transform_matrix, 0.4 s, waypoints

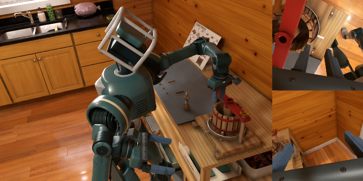R 353 -330 438, 87 39 -31, 41 -91 0, 110. L 413 196 309, 0 0 -100, -60 -80 0, 32. Base. Camera 550 -823 1047, -42 72 -55, 89 44 -10
right matrix: 0.285 0.412 0.865 0.353 0.131 -0.911 0.391 -0.330 0.950 0.002 -0.314 0.438; gripper: 0.110
left matrix: 0.802 -0.598 0.005 0.413 -0.598 -0.802 0.000 0.196 0.004 -0.002 -1.000 0.309; gripper: 0.032
base: 0.000 0.000 0.000

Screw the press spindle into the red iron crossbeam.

right matrix: 0.285 0.412 0.865 0.353 0.131 -0.911 0.390 -0.330 0.949 0.002 -0.314 0.438
left matrix: 0.803 -0.596 -0.001 0.402 -0.596 -0.803 0.001 0.196 -0.001 0.000 -1.000 0.309
